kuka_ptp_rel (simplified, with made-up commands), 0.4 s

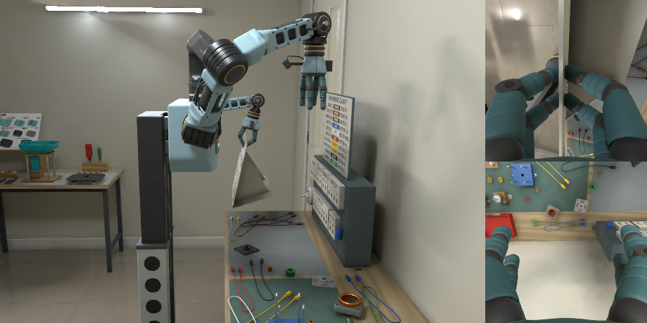R joints -16 137 45 88 137 -107 -59, 402 -278 620, 0 0 -100, 0 100 0, 112, tips 19 -66 131, 19 66 131, -19 66 131, -19 -66 131. L joints 93 111 -85 113 -87 113 2, 248 520 360, -25 0 -97, 97 0 -25, 0, tips 19 3 128, 19 -9 129, -19 -10 130, -19 2 129. Torso joints 842. Base. Camera 148 -1539 713, 4 98 -21, 100 -4 1

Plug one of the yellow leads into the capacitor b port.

; hold
